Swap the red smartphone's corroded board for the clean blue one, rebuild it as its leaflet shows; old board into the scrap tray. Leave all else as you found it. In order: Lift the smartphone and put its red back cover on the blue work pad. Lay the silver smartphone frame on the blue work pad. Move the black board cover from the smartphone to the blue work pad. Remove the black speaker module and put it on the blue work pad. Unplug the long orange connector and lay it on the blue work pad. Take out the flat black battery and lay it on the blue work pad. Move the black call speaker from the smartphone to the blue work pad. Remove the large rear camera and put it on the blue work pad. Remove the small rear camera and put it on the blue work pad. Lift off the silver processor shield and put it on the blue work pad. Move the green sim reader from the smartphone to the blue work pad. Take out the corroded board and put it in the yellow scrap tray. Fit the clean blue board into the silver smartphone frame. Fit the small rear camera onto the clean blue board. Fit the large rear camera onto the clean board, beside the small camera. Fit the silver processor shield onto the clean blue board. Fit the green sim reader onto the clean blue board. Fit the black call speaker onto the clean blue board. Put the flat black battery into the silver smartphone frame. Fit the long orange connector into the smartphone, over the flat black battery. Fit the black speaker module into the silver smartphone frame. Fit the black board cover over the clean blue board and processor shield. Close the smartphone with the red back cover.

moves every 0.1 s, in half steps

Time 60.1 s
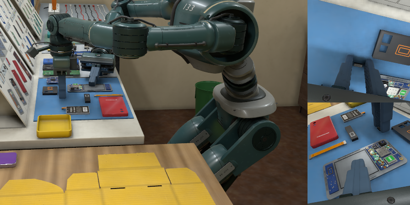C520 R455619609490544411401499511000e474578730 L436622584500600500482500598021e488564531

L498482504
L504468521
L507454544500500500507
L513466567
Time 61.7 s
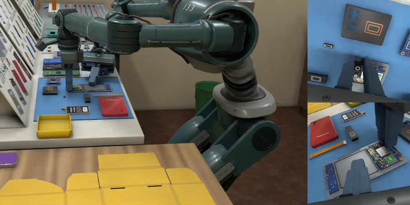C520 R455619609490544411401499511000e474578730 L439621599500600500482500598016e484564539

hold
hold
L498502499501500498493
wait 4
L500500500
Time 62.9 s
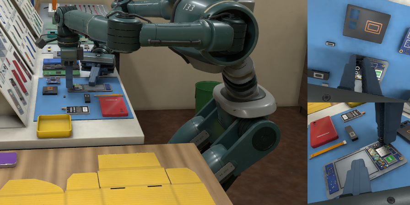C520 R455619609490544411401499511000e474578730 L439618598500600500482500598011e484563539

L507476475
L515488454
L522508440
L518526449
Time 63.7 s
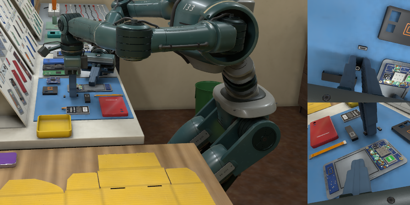C520 R455619609490544411401499511000e474578730 L444622586500600500482500598011e490565527

L497510501500500500507
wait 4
L498506499
hold
L498508499
hold
hold
L498500499
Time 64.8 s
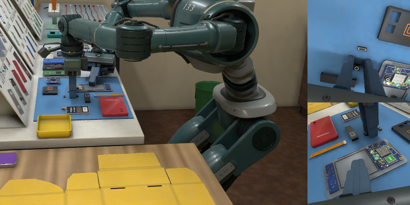C520 R455619610489544411401499511000e474578730 L444623586500600500482500598018e490565528

L498494499
L498488499e499484502
L498484499500496500500e499484502
L498484499500478500500
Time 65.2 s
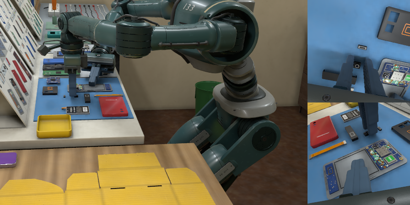C520 R455619610490544411401499511000e474578730 L444620586500600500481500598018e490563528

L499484502500458500508
L499482506498442499500
L501480513499432497500
L499482522501422498500
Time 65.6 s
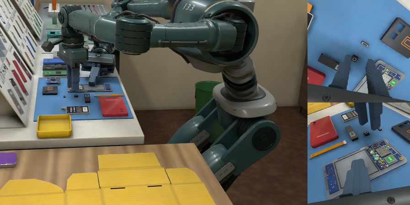C520 R455619610490544411401499511000e474578730 L444616587500600500445500583026e490561529

L501484529500416500500
L501490533500412500500
L503494534498412499500
L502498531498418499500
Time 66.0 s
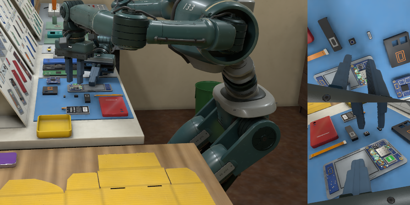C520 R455619609490544411401499511000e474578730 L444614594500600500406500534026e487559533

L501502529500426500500e492486518
L500502524500436500500e493490517
L499502517500446500500e494496513
L500504509500468500500
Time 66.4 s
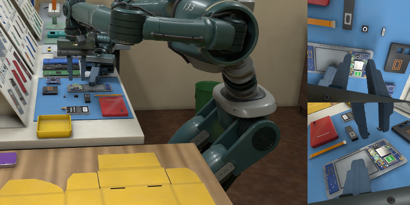C520 R455619609490544411401499511000e474578730 L445614599500600500401500487026e485557537

L499502502
hold
L498502499501500498500
hold
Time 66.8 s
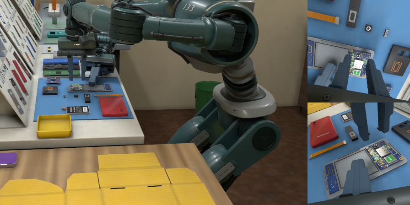C520 R455619609490544411401499511000e474578730 L445614599500600500402500482026e485557537

L498504499500500500488
L498516499
L498530499
L498534499
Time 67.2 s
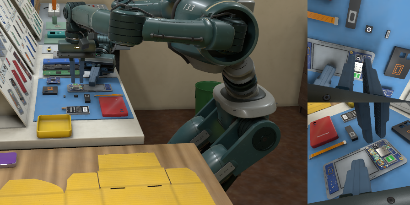C520 R455619610490544411401499511000e474578730 L445616599500600500402500482014e485559537

L498530499
L500522500
L498514499
L498508499
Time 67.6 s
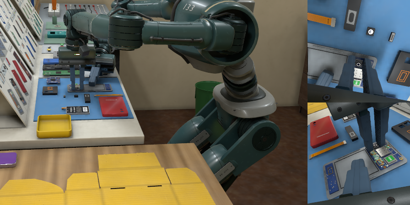C520 R455619609490544411401499511000e474578730 L445621599500600500402500482015e485561537

hold
hold
L498504499
L498502499500500500494
hold
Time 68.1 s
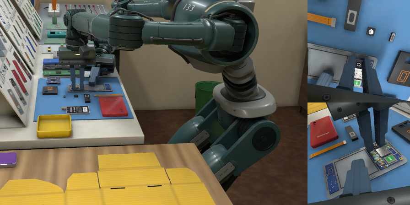C520 R455619610489544411401499511000e474578730 L445621599500600500402500482010e485561537

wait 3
L496500498
L496496498
L497490501
L498486499
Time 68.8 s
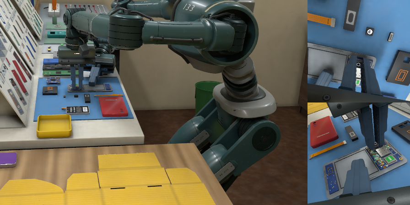C520 R455619609490544411401499511000e474578730 L445620599500600500402500482009e485560537

L499482487
L500478470
L503482447
L504492430
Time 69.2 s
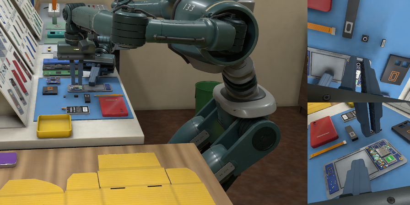C520 R455619610490544411401499511000e474578730 L446616593500600500402500482009e488558532

L503506423
L502518425
L502528444
L502532466
